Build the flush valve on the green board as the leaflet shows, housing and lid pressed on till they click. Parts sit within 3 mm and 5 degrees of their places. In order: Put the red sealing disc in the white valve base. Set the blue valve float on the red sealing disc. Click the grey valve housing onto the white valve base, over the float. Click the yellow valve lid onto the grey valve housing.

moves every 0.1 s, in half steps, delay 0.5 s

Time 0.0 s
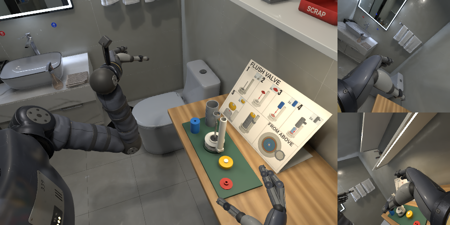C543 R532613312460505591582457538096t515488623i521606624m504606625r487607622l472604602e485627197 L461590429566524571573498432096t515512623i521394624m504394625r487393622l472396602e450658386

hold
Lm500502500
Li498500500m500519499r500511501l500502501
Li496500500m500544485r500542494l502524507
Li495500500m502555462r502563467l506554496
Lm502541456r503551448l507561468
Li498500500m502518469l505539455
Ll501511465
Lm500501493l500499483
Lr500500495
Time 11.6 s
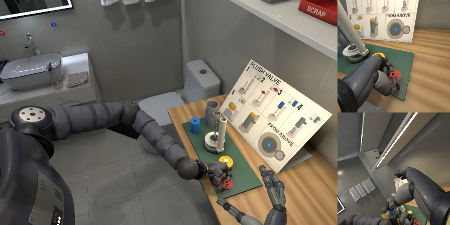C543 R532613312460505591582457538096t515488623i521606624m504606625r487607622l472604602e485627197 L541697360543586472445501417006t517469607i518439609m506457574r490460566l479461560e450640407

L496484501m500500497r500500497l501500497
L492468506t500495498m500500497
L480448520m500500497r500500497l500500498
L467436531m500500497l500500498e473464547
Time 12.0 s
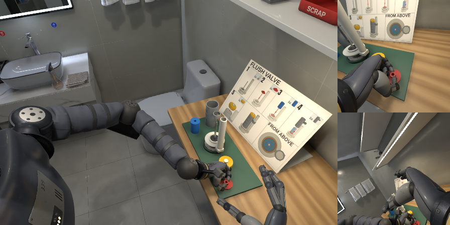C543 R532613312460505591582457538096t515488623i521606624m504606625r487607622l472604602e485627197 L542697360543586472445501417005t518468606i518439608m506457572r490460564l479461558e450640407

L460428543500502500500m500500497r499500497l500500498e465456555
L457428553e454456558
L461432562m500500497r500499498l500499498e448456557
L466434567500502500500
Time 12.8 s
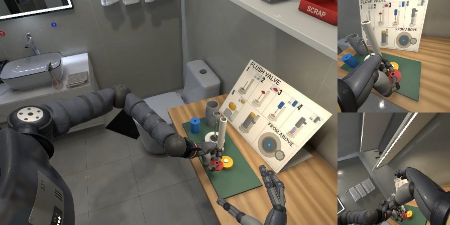C543 R532613312460505591582457538096t515488623i521606624m504606625r487607622l472604602e485627197 L530675373544585472444501417005t518468606i518440608m506457565r490460558l479460552e439627423

L504452580500504500500m500499500r500498499l500499500e459466520
L517460569e479476511
L531474554500504500500
L541488540500504500500
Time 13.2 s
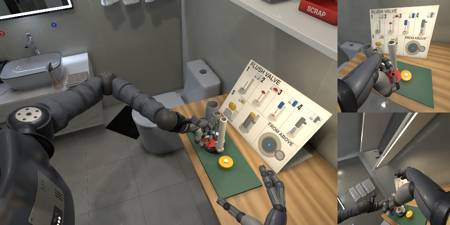C543 R532613312460505591582457538096t515488623i521606624m504606625r487607622l472604602e485627197 L526663388542586470442500418005t518468606i518440608m506456563r490459557l479459551e429621431

L543504524500504500500
L538518512
L525522507502502499500
L512518503
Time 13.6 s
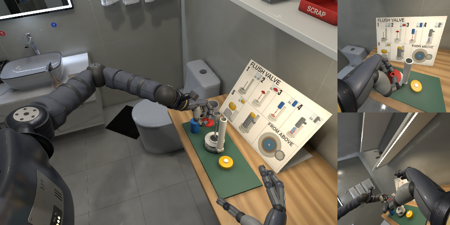C543 R532613312460505591582457538096t515488623i521606624m504606625r487607622l472604602e485627197 L528653405541585468440500420005t518468606i518440608m506455563r490457556l478458551e420613435

L502512501500500500500
L500506500
L500502500
hold
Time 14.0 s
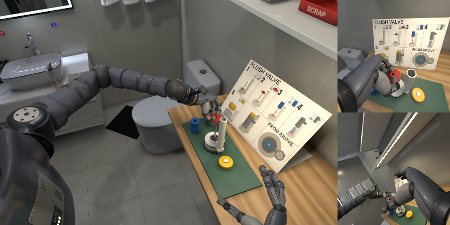C543 R532613312460505591582457538096t515488623i521606624m504606625r487607622l472604602e485627197 L537656409541586468438500422005t518468606i518440608m506455563r490457556l478458551e425615433

hold
L499508498502500499500
L497516497505500497500
L499520498503500497500
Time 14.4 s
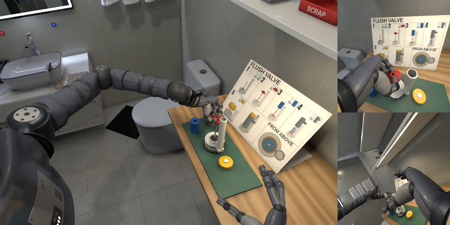C543 R532613312460505591582457538096t515488623i521606624m504606625r487607622l472604602e485627197 L537657409541586468437500422005t518468606i518440608m506455563r490457556l478458551e425616433

L500522500
L500534500
L500548500
L500562500t498495498e503520495
L500568500e504524493
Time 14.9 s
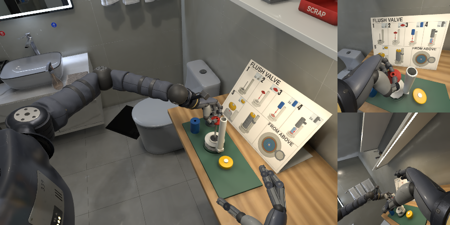C543 R532613312460505591582457538096t515488623i521606624m504606625r487607622l472604602e485627197 L537660409542586469437503422005t518468606i518440608m506455563r490457556l478458551e425617433

L500568500e506524491
L500560500
L500544500
L498528499
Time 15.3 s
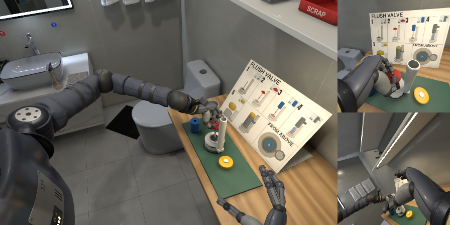C543 R532613312460505591582457538096t515488623i521606624m504606625r487607622l472604602e485627197 L537669409542585469437503422005t518468606i518440608m506455563r490457556l478458551e426621432

L498514499
L500508500
hold
hold
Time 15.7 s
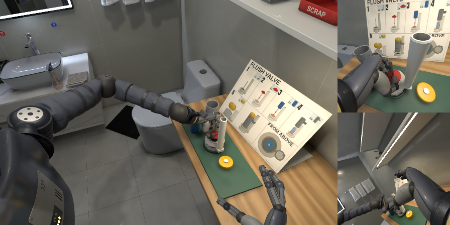C543 R532613312460505591582457538096t515488623i521606624m504606625r487607622l472604602e485627197 L537683409542585469437503422005t517468606i518439608m506455563r490457556l478458551e426626430

hold
L500500500t501498499i501504499
Lt500500501i500501500
L500498500t500502500i500498500
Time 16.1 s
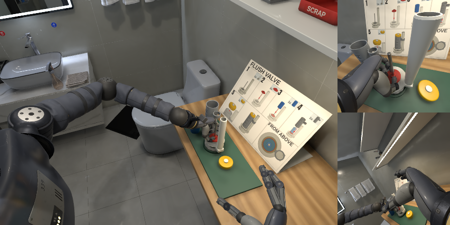C543 R532613312460505591582457538096t515488623i521606624m504606625r487607622l472604602e485627197 L537685409542585469437503422005t517468606i518439608m506455563r490457556l478458551e427627430

L500494500t499503500i499497499
L497482503t499504501i499496500
L490466506t499505500i499494500m500501503r500501502l500501501
L474448514t500503500m500501507r500503503l500500503
L456438526t501502499m500502507r500502506l500501504
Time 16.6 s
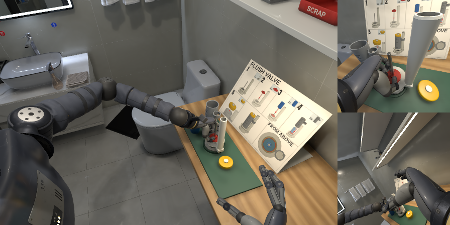C543 R532613312460505591582457538096t515488623i521606624m504606625r487607622l472604602e485627197 L537685409542585469438503422006t517468607i518439608m506455563r490457556l478458551e427627430

L443434535496500499500m500500507r500501504l501503504
L436442545494500498500m500500505l501502505
L439456560r500500502
L444470570496500499500r500500502e425466517
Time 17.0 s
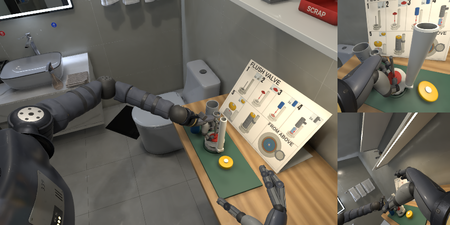C543 R532613312460505591582457538096t515488623i521606624m504606625r487607622l472604602e485627197 L535680409542585469437503422014t516473607i517433608m506456565r490458557l478459551e423624432

L448492573r500500502l500500502e433474511
L454510571496500499500r500500502e445484506
L469528554r500500502
L484534535r500500502
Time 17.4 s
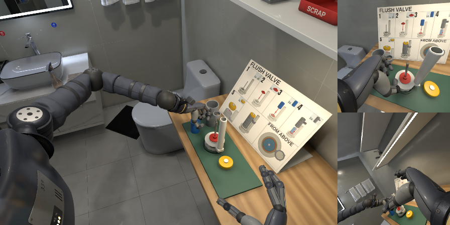C543 R532613312460505591582457538096t515488623i521606624m504606625r487607622l472604602e485627197 L523667418543584468438502422015t517474606i517432608m506457573r490460562l479461557e408617438

L496532514
L501524502498500499500
L503514497
L501510498
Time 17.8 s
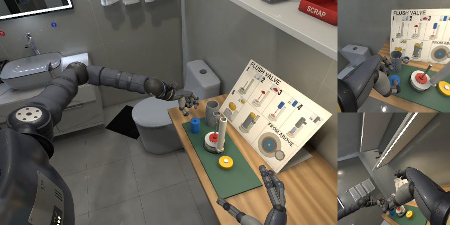C543 R532613312460505591582457538096t515488623i521606624m504606625r487607622l472604602e485627197 L512666434544583466438500422015t517474606i517432608m506457574r490460564l478461559e396613440

hold
hold
hold
Lt500500501i500499501m500500501
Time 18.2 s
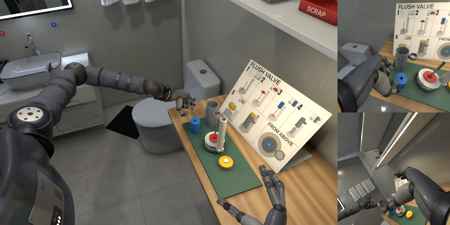C543 R532613312460505591582457538096t515488623i521606624m504606625r487607622l472604602e485627197 L511672437544583465438500422015t517474606i517432608m506457574r490460566l478461560e396614440

Lt501506509i500492510m499499512
Lt502519517i501478517m499488533
Lt501531516i504469514m499459547
Lt499530507i505476506m501445537
Lt497518500m501456519
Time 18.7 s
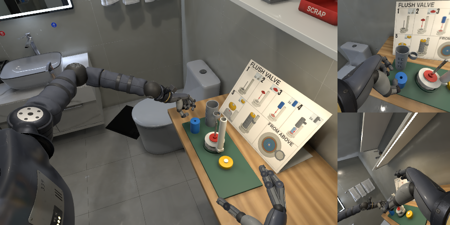C543 R532613312460505591582457538096t515488623i521606624m504606625r487607622l472604602e485627197 L512673436544583465438500422015t517474606i517431608m506457574r490460566l478461560e397615439

Lt497509498i504495499m501472503
hold
hold
hold
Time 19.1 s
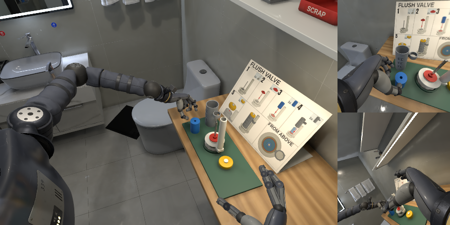C543 R532613312460505591582457538096t515488623i521606624m504606625r487607622l472604602e485627197 L512673436544583465438500422051t519493623i518408625m505445608r490460566l478461560e397615439

L507514498t500496501i500504500m500503499
L512530493502500501500t500488502i500512501m500511500
L516542488t500487501m500511500
L516546488t500487500i500507499m500512500
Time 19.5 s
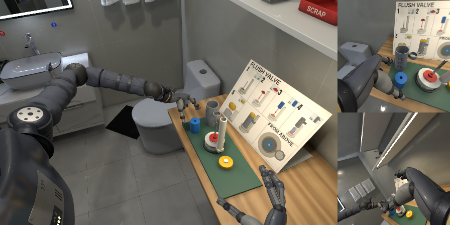C543 R532613312460505591582457538096t515488623i521606624m504606625r487607622l472604602e485627197 L512673436544583465438500422096t515512623i524396625m506395626r490460566l478461560e397615439

L513536491t500490500i500507499m500512500
L508522494t500494500i500510500m500511500
L505512497t500493500i500504500m500505500
L503506497i500504500m500504500
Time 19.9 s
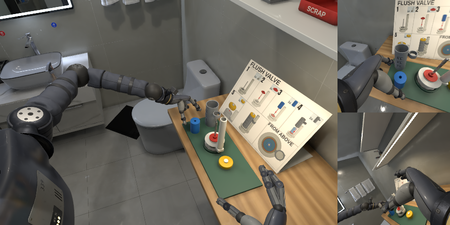C543 R532613312460505591582457538096t515488623i521606624m504606625r487607622l472604602e485627197 L513677435544583465438500422087t515505625i524405627m506401625r490460566l478461560e400617439

L501502498t500497500i500500499m500502500
Lt500493500i500504500m500505500r500500498l501500498
Lt500499500i500501500m500501500r500500501l501500500
Li500501500r500500501
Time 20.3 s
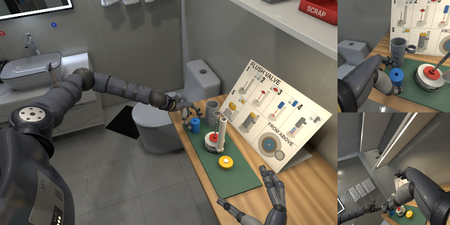C543 R532613312460505591582457538096t515488623i521606624m504606625r487607622l472604602e485627197 L516685434544583465438500422063t515493625i524415626m506415625r490460566l478461560e403620438

Lt500497500i500504500m500504500l500500501
Li500505500
Li500505500m500505500
Lt500496500i500505500m500505500
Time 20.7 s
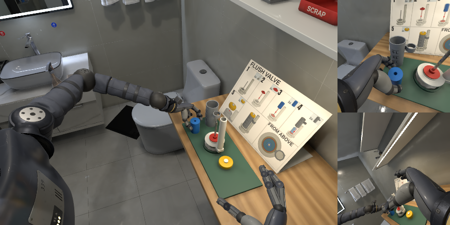C543 R532613312460505591582457538096t515488623i521606624m504606625r487607622l472604602e485627197 L516685433544583465438500422053t515487624i524417625m506419625r490460565l479461559e403621438

Lt500496500i500505500m500505500
Lt500496500i500505500m500505500
Lt500501500i500505500m500501500
Li500502500
Lt500491499i500503500m500504499r500500499l500500499
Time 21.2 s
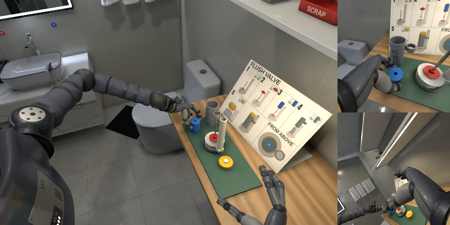C543 R532613312460505591582457538096t515488623i521606624m504606625r487607622l472604602e485627197 L516685433544583465438500422045t515484625i524423625m506424625r490460566l479461560e403621438

Lt501482497i499505499m500508498r500500497l500500497
L500498500t501477495i499508498m500510497l501500497
L500484500i499509497r500500497
L501464496t501479495i499511497m500512496r500500497l501499497
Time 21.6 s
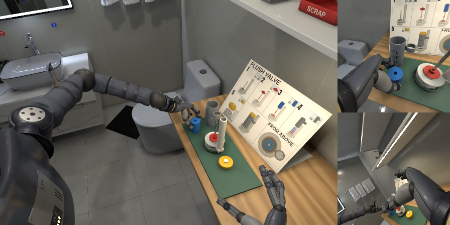C543 R532613312460505591582457538096t515488623i521606624m504606625r487607622l472604602e485627197 L516685433544583465438500422041t515483625i524428626m506427626r490460566l479461560e403621438

L505440489500502500500i499511498
L509422482500504500500i499510498r500500497
L513410474500504500500t502479495r500500497l500500498e501470504
L518406472500504500500e512466503
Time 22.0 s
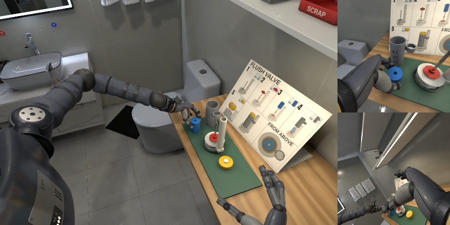C543 R532613312460505591582457538096t515488623i521606624m504606625r487607622l472604602e485627197 L516685433544583465438500422037t515480624i524428625m506427626r490460563l479461557e403620438

L524406471500504500500r500499497l500500498e518474501
L529408468500506500500
L533416463
L538428458500504500500r499499499l500499499
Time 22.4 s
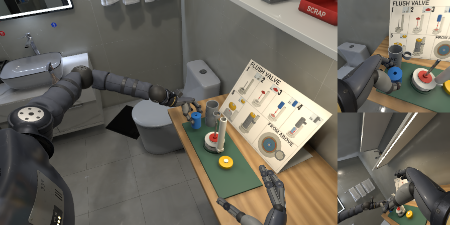C543 R532613312460505591582457538096t515488623i521606624m504606625r487607622l472604602e485627197 L517671430543583465437500423037t515480624i524428625m506428625r490460560l479460554e402615439

L543450455500504500500
L545472454500504500500
R500500500 L540496459500504500500r500498499l500499499
L531514469
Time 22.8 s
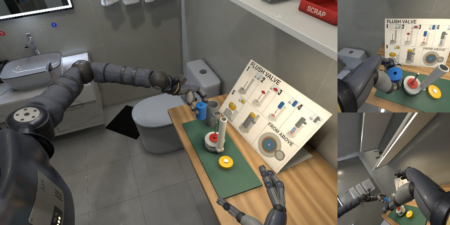C543 R532613312460505591582457538096t515488623i521606624m504606625r487607622l472604602e485627197 L522653425542583464434501425037t515480624i524428625m506428625r490459557l479460552e406611439

L519520482
L508518492
L501512498
L500506500
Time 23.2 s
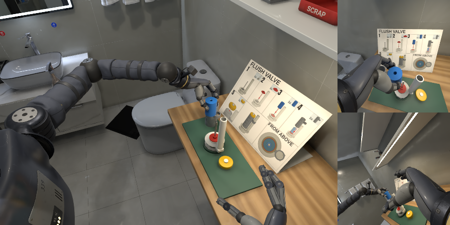C543 R532613312460505591582457538096t515488623i521606624m504606625r487607622l472604602e485627197 L531641415541583462432500427037t516480624i524428625m506428625r490458557l478459551e416609437

Le498492501
L500502500
hold
hold
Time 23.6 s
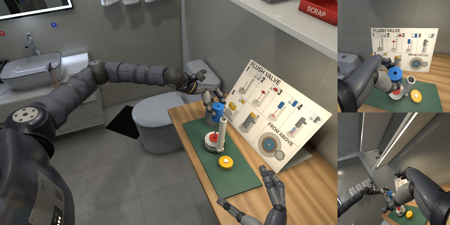C543 R532613312460505591582457538096t515488623i521606624m504606625r487607622l472604602e485627197 L536645410541583462431500427037t516480624i524428625m506428625r490457556l478458551e422611435

L498506499504502501500
L497512497506502502500
L499516496503500503500
L501518498
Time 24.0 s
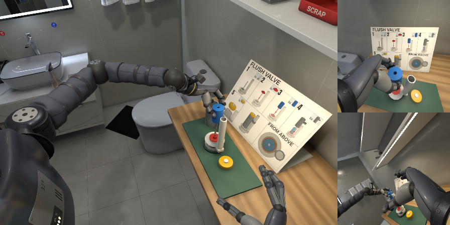C543 R532613312460505591582457538096t515488623i521606624m504606625r487607622l472604602e485627197 L536645410541583462431500427037t516480624i524428625m506428625r490457556l478458551e422610435

L500528500
L500538500
L498552499
L500562500
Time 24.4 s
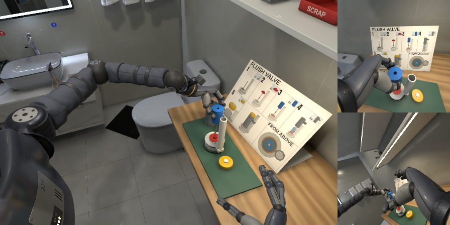C543 R532613312460505591582457538096t515488623i521606624m504606625r487607622l472604602e485627197 L535647410540584464431502428037t516480624i524428625m506428625r490457556l478458551e422611435

L501564498
L501556498
L498540499
L498522501
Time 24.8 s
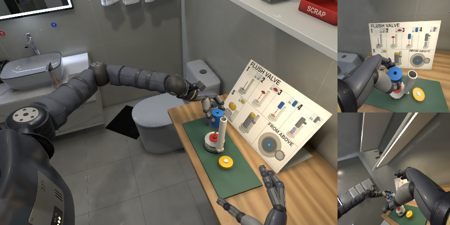C543 R532613312460505591582457538096t515488623i521606624m504606625r487607622l472604602e485627197 L536654410539585464431501428037t516480624i524428625m506428625r490457556l478458551e422614434

L500510500
L500506500
hold
hold
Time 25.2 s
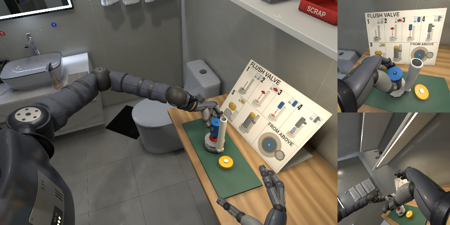C543 R532613312460505591582457538096t515488623i521606624m504606625r487607622l472604602e485627197 L536666410539585464431501428037t516480624i524428625m506428625r490457556l478458551e423618434

hold
Lt501489498i499505499m500506498
Lt500499500i500501500m500501500
L500496500t500501500i500498500m500498500
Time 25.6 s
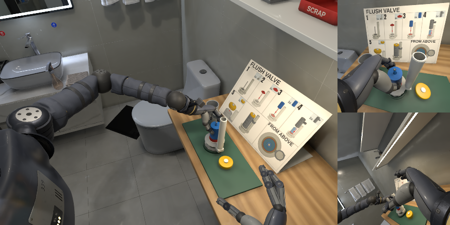C543 R532613312460505591582457538096t515488623i521606624m504606625r487607622l472604602e485627197 L536670410539585464431501428037t516480624i524428625m506428625r490457556l478458551e423620433

L500494500t500502500i500497500m500497500e499490502
L498480501t500503500i500496500m500496500
L493462504t500507500i500492500m500492500r500501502l500501501
L482448514501500498500t500512500i500487500m500487500r500504504l501502505
L471440523499500498500r500501505l500501504
L469442539497500497500r500501503l501502504
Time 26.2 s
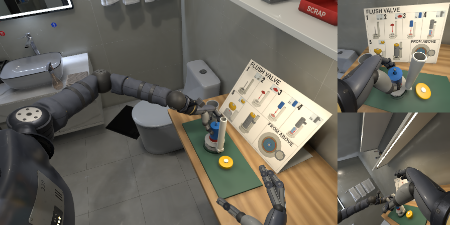C543 R532613312460505591582457538096t515488623i521606624m504606625r487607622l472604602e485627197 L536669410539585464431501428041t515482625i524427625m506426626r490457556l478458551e423620433

L473454557496500499500r500499504l500501504
L483464580494502498500l501501504
L493474597495502497500r500499503e473482507
L503492604497500497500r500500502
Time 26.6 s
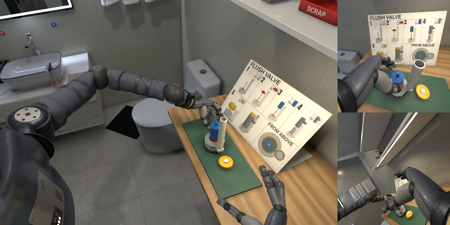C543 R532613312460505591582457538096t515488623i521606624m504606625r487607622l472604602e485627197 L533661412540584464431502428060t515491625i524416625m506415626r490459559l478460553e420616435

L513510601497500497500l500500501
L518526579497500497500r500501501
L519534555r500501501
L516534527
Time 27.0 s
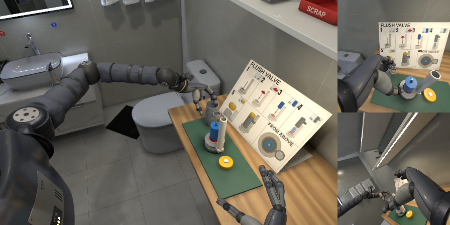C543 R532613312460505591582457538096t515488623i521606624m504606625r487607622l472604602e485627197 L528651426541582461431500428068t515495624i524412625m506412625r490459563l479461558e411612438

L510526509
L506514500
L502508499
hold
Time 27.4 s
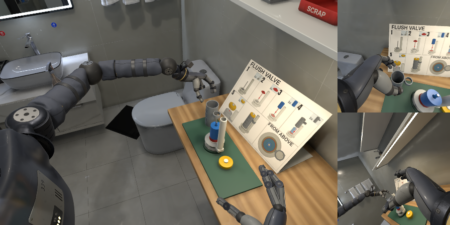C543 R532613312460505591582457538096t515488623i521606624m504606625r487607622l472604602e485627197 L532655447543580458431500428068t515495624i524412625m506412625r490459565l479461559e414613437

hold
hold
L503512495
L507526489
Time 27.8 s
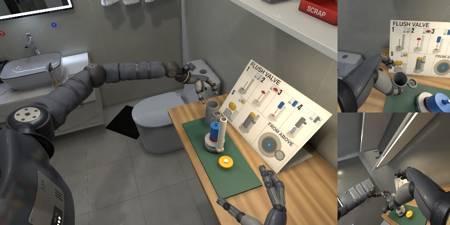C543 R532613312460505591582457538096t515488623i521606624m504606625r487607622l472604602e485627197 L533659448543580459431500428068t515495624i524412625m506412625r490460566l479461559e416615436

L512536487
L514538487498498499500
L509530488
L506518493500500500500
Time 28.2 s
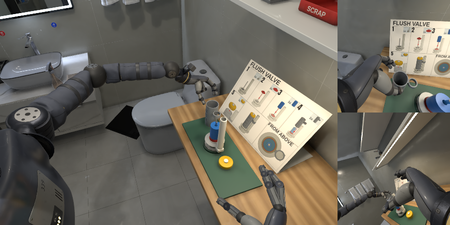C543 R532613312460505591582457538096t515488623i521606624m504606625r487607622l472604602e485627197 L533660447543581459431500428068t515495624i524412625m506412625r490460566l479461559e416615436

L503510497
L501506498
hold
hold
